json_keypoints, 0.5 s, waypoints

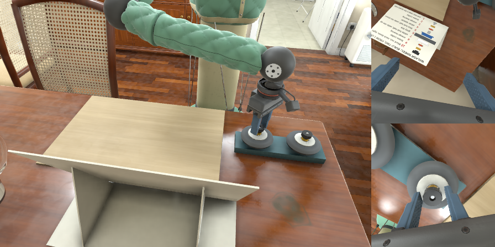R 818 65 84, 0 -1 -100, 71 -71 1, 39. L 934 76 512, 30 -33 -90, 5 94 -33, 110. Camera 1414 -126 578, -77 -5 -64, -7 100 1
{"right": {"points": [817.5, 65.8, 203.9, 796.7, 85.8, 83.7, 838.5, 43.9, 84.1]}, "left": {"points": [898.5, 115.9, 619.7, 937.6, 137.7, 490.8, 930.9, 15.1, 533.6]}}

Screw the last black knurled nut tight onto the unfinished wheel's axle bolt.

{"right": {"points": [818.1, 64.4, 204.6, 790.4, 54.9, 84.5, 846.4, 74.0, 84.7]}, "left": {"points": [898.5, 115.8, 619.7, 937.6, 137.6, 490.8, 930.9, 15.0, 533.6]}}
